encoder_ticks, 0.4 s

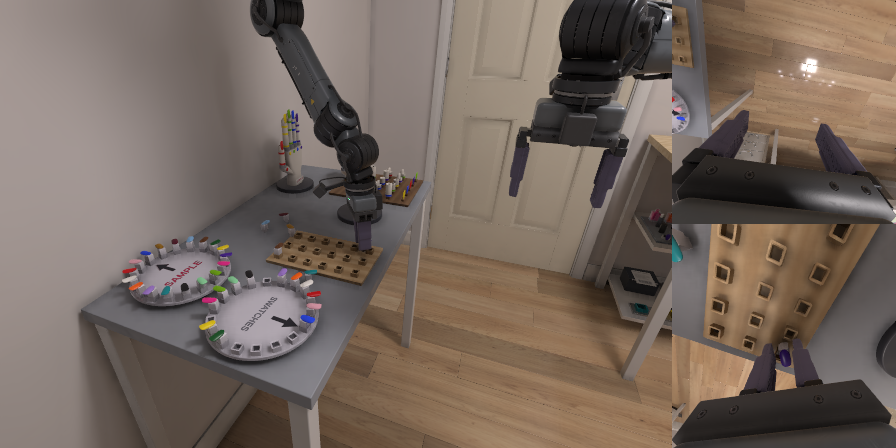R joints -20 48 -58 99 -7 -44 -49, 72 -233 37, 2 8 -100, -84 -54 -6, 26. L joints -3 32 -66 130 45 -103 25, 202 100 265, 0 0 -100, 0 100 0, 94. Torso joints 742. Base. Camera 772 13 477, -81 -36 -47, -40 92 -2
1815,2591,1391,3178,1971,1552,1492,26,2011,2407,1297,3524,2563,876,2332,94,742,0,0,2048

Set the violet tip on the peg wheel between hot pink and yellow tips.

1810,2584,1400,3171,1970,1555,1484,0,2011,2407,1297,3524,2563,875,2332,94,742,0,0,2048
